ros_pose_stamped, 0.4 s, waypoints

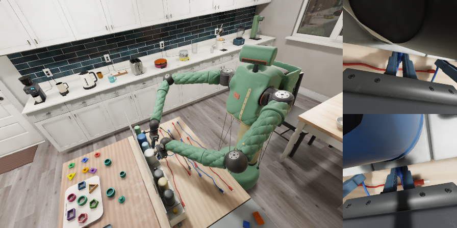R 881 -230 57, 34 25 -91, -3 -96 -27, 13. L 884 -99 58, 32 -26 -91, -3 -96 27, 13. Base. Camera 1055 684 1120, -31 -72 -62, -88 47 -10
right_pose: {position: {x: 0.8811, y: -0.2305, z: 0.0573}, orientation: {x: -0.976, y: 0.039, z: -0.168, w: 0.133}}
right_gripper: {position: 0.0134}
left_pose: {position: {x: 0.8837, y: -0.0994, z: 0.0576}, orientation: {x: 0.978, y: 0.008, z: 0.160, w: 0.135}}
left_gripper: {position: 0.0134}
base: {forward: 0.0000, left: 0.0000, turn_left: 0.000}

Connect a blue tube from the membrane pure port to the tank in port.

right_pose: {position: {x: 0.8981, y: -0.2309, z: 0.0598}, orientation: {x: -0.975, y: 0.040, z: -0.173, w: 0.134}}
right_gripper: {position: 0.0002}
left_pose: {position: {x: 0.9032, y: -0.1010, z: 0.0591}, orientation: {x: 0.976, y: 0.009, z: 0.170, w: 0.136}}
left_gripper: {position: 0.0000}
base: {forward: -0.0007, left: 0.0001, turn_left: 0.000}
